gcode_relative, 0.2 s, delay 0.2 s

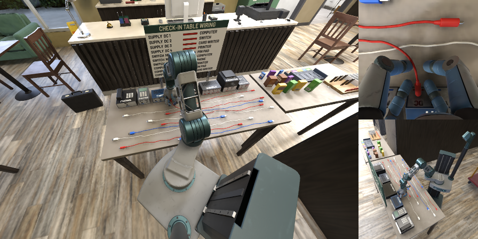R 429 -404 30, 5 -4 -100, 100 6 4, 36, tips 0 -26 158, 26 0 158, 0 29 157, -29 0 157. Base. Head -54 54. Camera -17 104 720, 35 -48 -81, -81 -59 0

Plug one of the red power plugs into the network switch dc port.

G91 G1 X-0.7 Y0.9 Z2.9 A4.8 B5.7 C0.2 S35.2
M100 (middle) 0.0 -0.9 0.0
